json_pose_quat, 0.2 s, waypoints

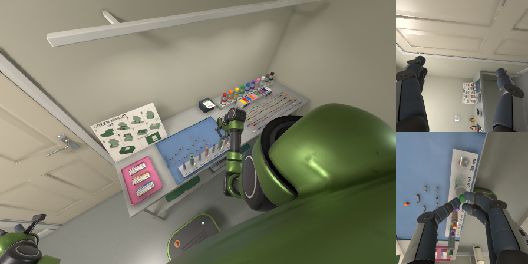R 455 -471 177, -7 -1 -100, -96 -27 7, 2, tips 0 -10 144, 12 11 146, -12 6 144. L 467 482 388, 83 56 0, 0 0 -100, 126, tips 0 75 145, 12 -74 147, -12 -74 147. Base. Head -33 52. Camera 96 -42 899, 52 -34 -78, -55 -84 0
{"right": {"position": [0.455, -0.471, 0.177], "rotation": [0.027, 0.795, -0.605, -0.024], "gripper": 0.002, "thumb": [0.000, -0.010, 0.144], "index": [0.012, 0.011, 0.146], "middle": [-0.012, 0.006, 0.144]}, "left": {"position": [0.467, 0.482, 0.388], "rotation": [0.624, -0.625, 0.332, -0.332], "gripper": 0.126, "thumb": [0.000, 0.075, 0.145], "index": [0.012, -0.074, 0.147], "middle": [-0.012, -0.074, 0.147]}, "base": [0.000, 0.000, 0.000], "head": [-0.579, 0.901]}

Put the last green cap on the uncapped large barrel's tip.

{"right": {"position": [0.457, -0.471, 0.174], "rotation": [0.049, 0.794, -0.605, -0.019], "gripper": 0.000, "thumb": [0.000, -0.006, 0.143], "index": [0.012, 0.003, 0.142], "middle": [-0.012, 0.007, 0.144]}}
